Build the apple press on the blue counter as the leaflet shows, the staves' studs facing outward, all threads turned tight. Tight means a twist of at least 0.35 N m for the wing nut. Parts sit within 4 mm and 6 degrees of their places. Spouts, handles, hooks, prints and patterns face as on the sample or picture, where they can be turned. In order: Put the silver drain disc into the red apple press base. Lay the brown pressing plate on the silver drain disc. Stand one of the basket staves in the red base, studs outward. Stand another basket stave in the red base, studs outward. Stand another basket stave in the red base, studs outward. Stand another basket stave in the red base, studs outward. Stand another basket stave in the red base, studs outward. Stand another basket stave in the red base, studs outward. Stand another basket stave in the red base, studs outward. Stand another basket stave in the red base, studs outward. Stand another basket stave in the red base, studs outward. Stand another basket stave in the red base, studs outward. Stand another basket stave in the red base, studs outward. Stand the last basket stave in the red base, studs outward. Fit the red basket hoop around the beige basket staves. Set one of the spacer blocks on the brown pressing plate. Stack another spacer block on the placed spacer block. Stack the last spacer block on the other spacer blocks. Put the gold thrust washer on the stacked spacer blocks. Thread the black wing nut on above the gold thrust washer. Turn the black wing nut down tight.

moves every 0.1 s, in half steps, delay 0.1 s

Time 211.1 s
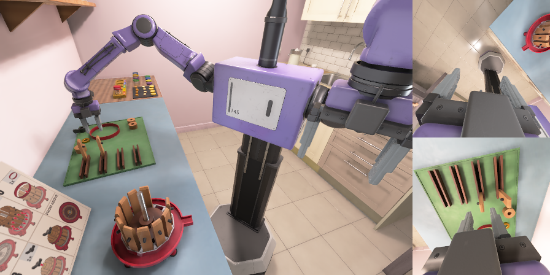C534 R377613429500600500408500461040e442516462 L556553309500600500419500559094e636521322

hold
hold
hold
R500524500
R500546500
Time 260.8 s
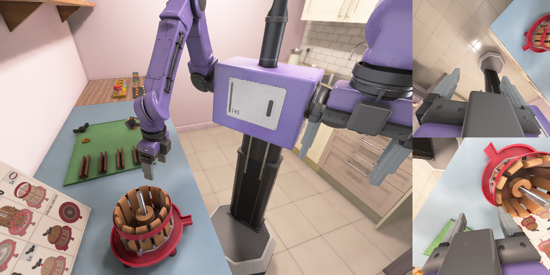C534 R460607366490599503468500405073e488491417 L557553309500600500419500559094e636521322

R448522632504530507500
R449522630504530507500e507486528
R449522630504530507500e510490517
R447522631506530506500e507494512
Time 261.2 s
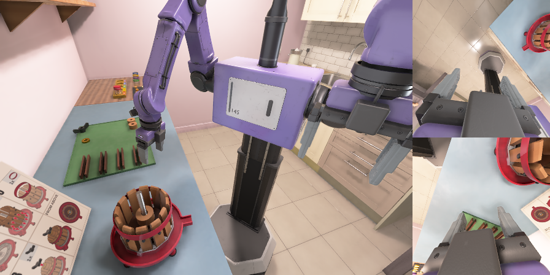C534 R451611388487599507452500412073e488488423 L556553309500600500419500559094e636521322

R447522631506530506500
R447522631506530506500
R448522632506528506500
R448522632506528506500
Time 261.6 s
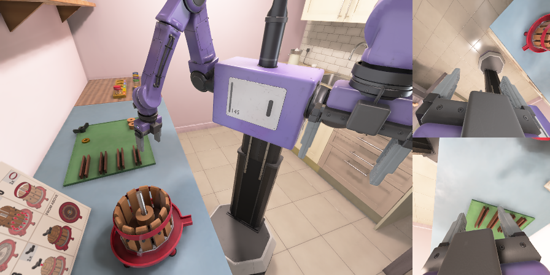C534 R443614410486598511438500422073e486488426 L557553309500600500419500559094e636521322

R448522632507528508500
R446522632508530507500
R446522632508530507500
R443522631507530505500
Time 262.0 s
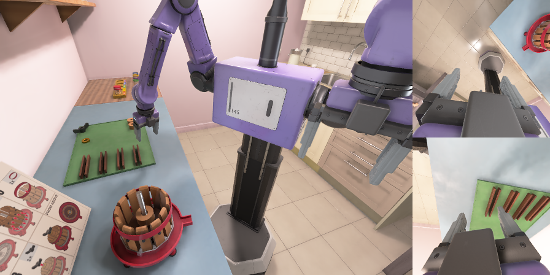C534 R435618429485598516427500432073e481489427 L557553309500600500419500559094e636521322

R440522630507530505500
R438522629507530505500
R434520627510528506500
R430520624510528506500
